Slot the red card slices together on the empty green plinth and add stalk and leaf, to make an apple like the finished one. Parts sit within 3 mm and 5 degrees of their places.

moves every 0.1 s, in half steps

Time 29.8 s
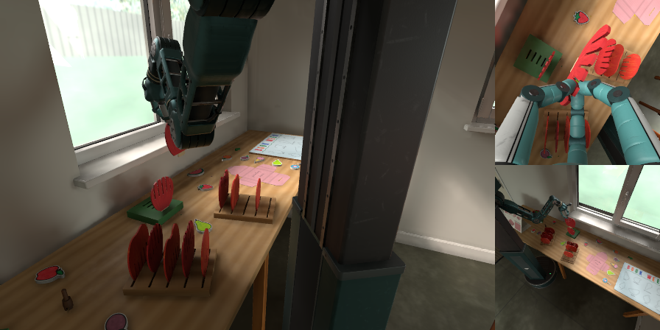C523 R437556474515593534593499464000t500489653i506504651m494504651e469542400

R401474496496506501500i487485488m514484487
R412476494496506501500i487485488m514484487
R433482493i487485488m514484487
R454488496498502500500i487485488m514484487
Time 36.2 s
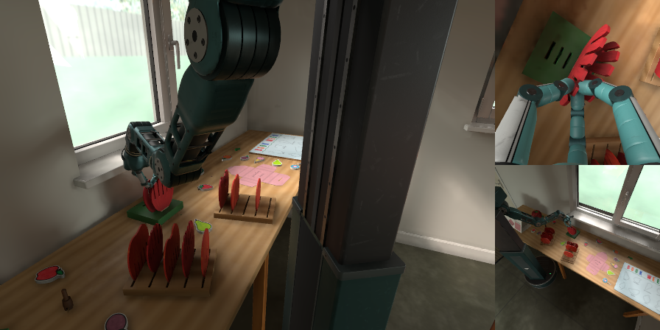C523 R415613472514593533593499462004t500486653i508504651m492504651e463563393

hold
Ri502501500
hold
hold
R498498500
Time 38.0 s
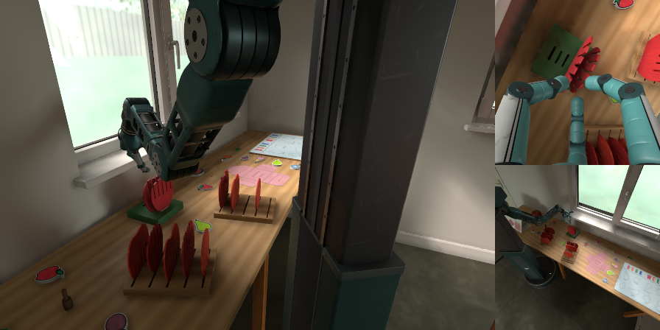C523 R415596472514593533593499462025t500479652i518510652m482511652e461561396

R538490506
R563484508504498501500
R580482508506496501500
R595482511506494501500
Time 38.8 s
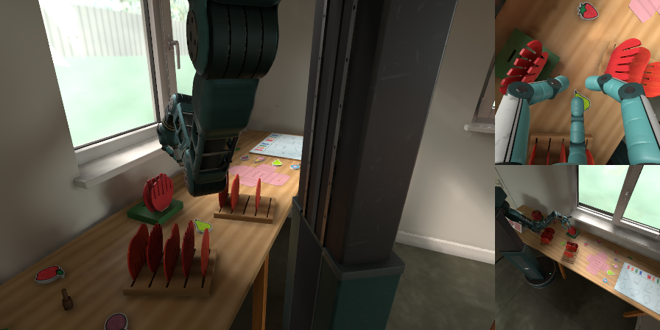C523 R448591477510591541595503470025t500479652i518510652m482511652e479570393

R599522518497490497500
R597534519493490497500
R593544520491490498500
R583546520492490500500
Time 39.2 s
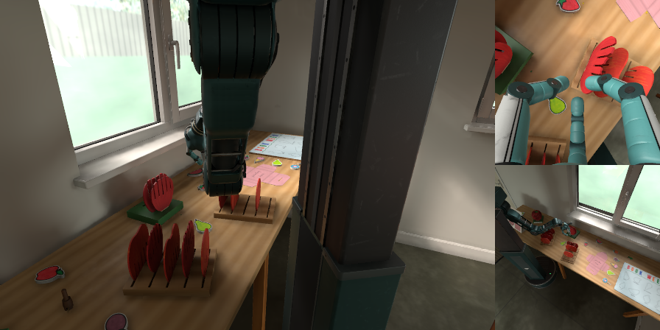C523 R468598481509592538597501477025t500479652i518510652m482511652e489570395

R570542517492492500500
R552534513492494502500
R535522508494496501500
R517512504
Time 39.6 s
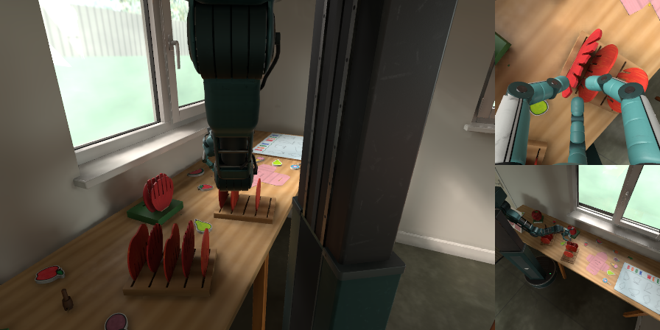C523 R479605484506594534598501482025t500479652i518510652m482511652e495569398

hold
hold
hold
hold
R500518500
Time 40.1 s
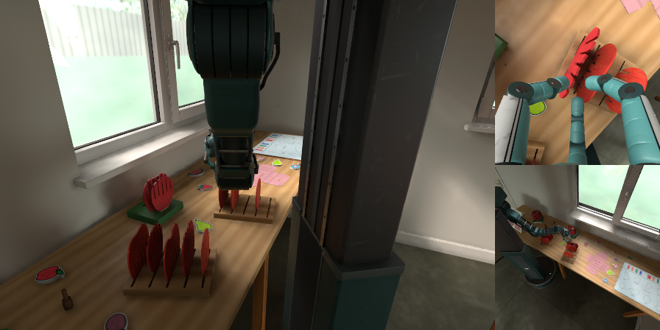C523 R480606484506594534598500482025t500479652i518510652m482511652e495568398

R500536500
R500544500
R500540500
R500524498
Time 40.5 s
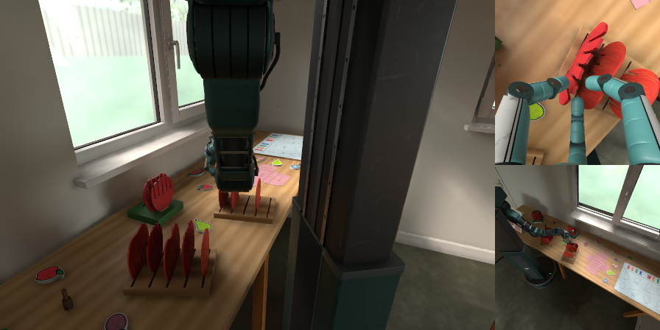C523 R480613484506594534598500482025t500479652i518510652m482511652e495569396

hold
hold
Rt500502500i498499500m502499500
Rt500504500i496498500m503498500
hold
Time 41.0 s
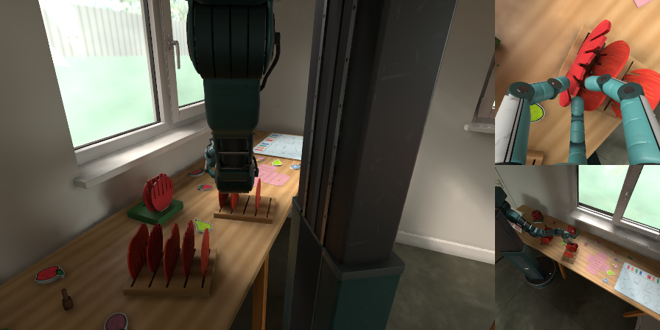C523 R480614484506594534598500482022t500480652i517510652m483510652e495570396

Rt500504500i496498500m504498500
Rt500504500i496498500m504498500
R500500500t500504500i496498500
Rt500504500i496498500m504498500
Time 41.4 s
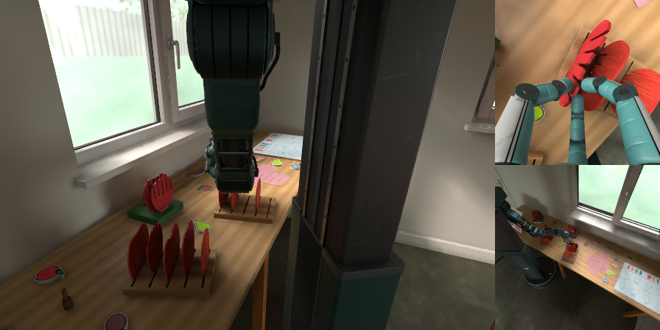C523 R480614484506594534598500482013t500485652i512507652m487508652e495570396

Rt500504500i496498500m504498500
Rt500504500i496498500m504498500
Rt500499500i498499500m504498500
Rt500504498i495497497m505497497
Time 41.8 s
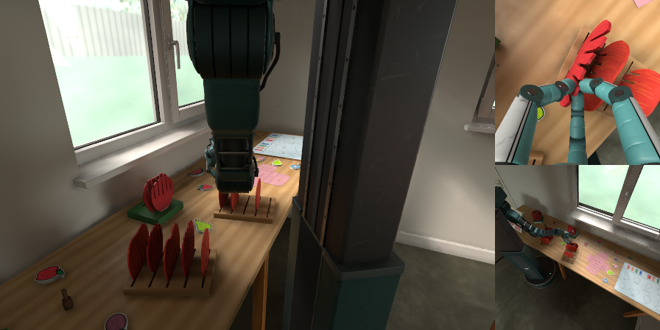C523 R480614484506594534598500482007t500487653i510506653m490506653e495570396

Rt500511494i485492490m514492491
Rt500519489i478487483m520488484
Rt500520488i478487484m520488485
Rt500520488i480488485
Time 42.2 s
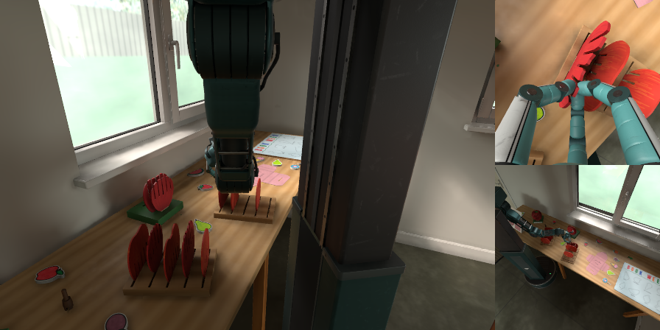C523 R480615484506594534598500482000t500489652i506503650m494504650e495570396

Ri481488486m518489487
Ri481488486m518489487
Ri481488486m518489487
Rt500520488i481488486m517489487
R500496500i482487486m517488487
R500478500i482487486m517488487
R500456500i482487486m517488487
R500432500i482487486m517488487
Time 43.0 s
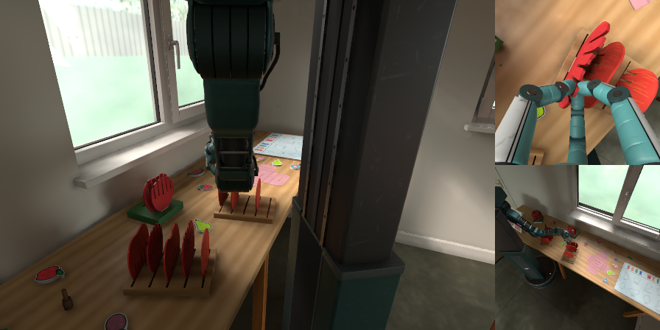C523 R480610484506594534598500482000t500489652i506503650m494504650e495569397

R500416500i482487486m517488487
R500406500t500519489i479488484m520489485
R498404500
R496404499
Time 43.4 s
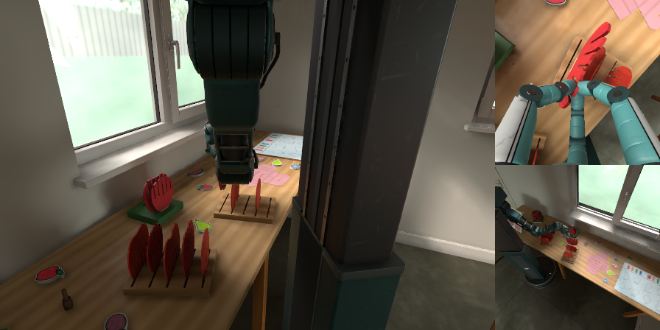C523 R480592484506594534598500482000t500489652i506503650m494504650e495565402

R489408498
R462416496504504499500
R432426491506510499500
R409442486508512500500
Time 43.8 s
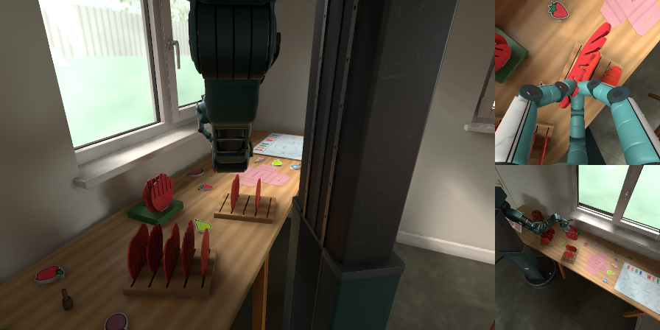C523 R473574483507593536598500479000t500489652i506503650m494503650e490561407

R396454485509514502500
R390466484505514503500
R386476485502514501500
R386490487500512502500
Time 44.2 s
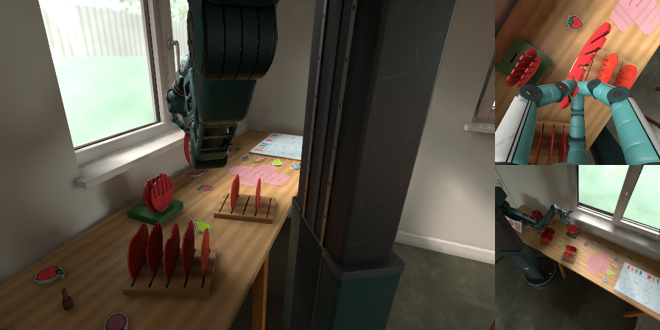C523 R450566480510592538595502469000t500489652i506503650m494503650e477558407

R384502488498510500500
R384514488494508499500
R386520487493508497500
R394526487493506496500
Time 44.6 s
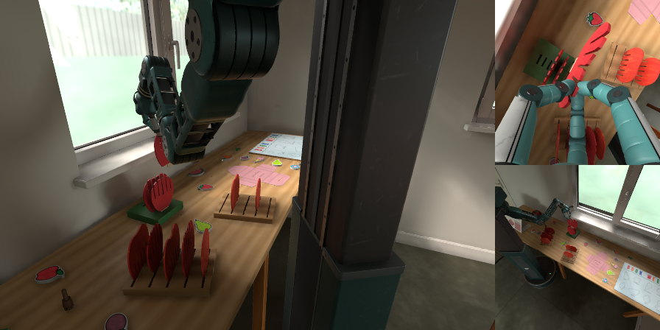C523 R426568477513593534593500463000t500489652i506503650m494503650e463553405

R405526487493506496500
R430522490495504495500
R453514492
R476506495500500500500
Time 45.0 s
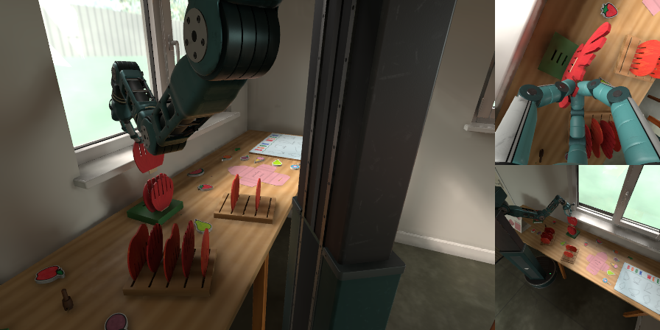C523 R411573475518594530591495460000t500489652i506503650m494503650e453547404

hold
hold
hold
R502514500504498501500
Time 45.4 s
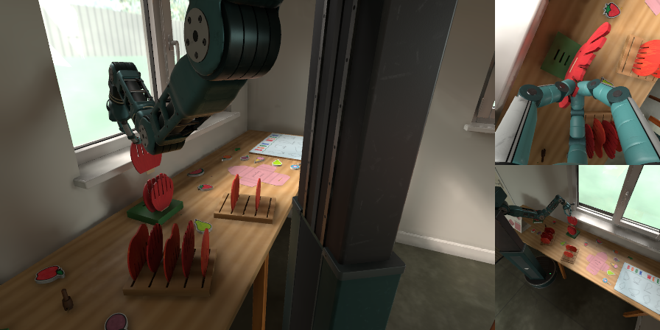C523 R410573474518594530591496460000t500489652i506503650m494503650e453547404

R500530500509498502500
R500556500
R500572500
R502586500
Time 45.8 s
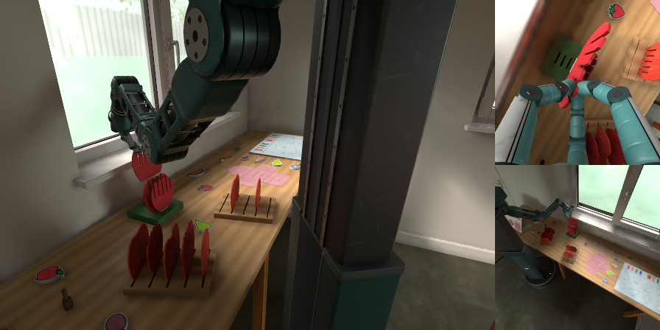C523 R410584475516593533592498460000t500489652i506503650m494503650e455553400

R500588500
R500588500
R500580498
R500564498
